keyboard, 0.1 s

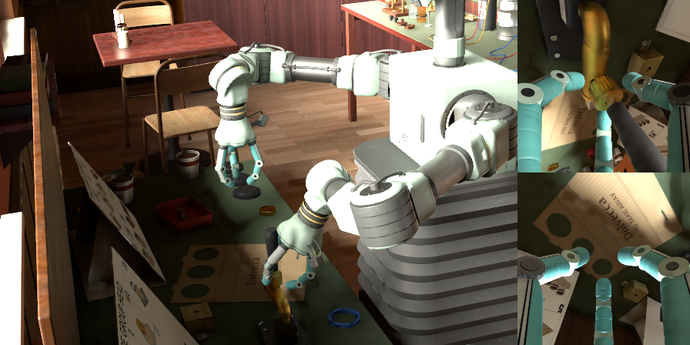R -95 722 1758, 0 100 0, 26 0 -97, 36, tips 0 -26 146, 22 13 147, -22 13 146. L -18 829 1481, -48 87 10, -60 -25 -76, 46, tips 0 31 146, 27 -16 146, -26 -15 147. Base. Camera 952, -3 37 93, 100 7 0

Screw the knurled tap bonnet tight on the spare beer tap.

L> a1 w1 q11 x1
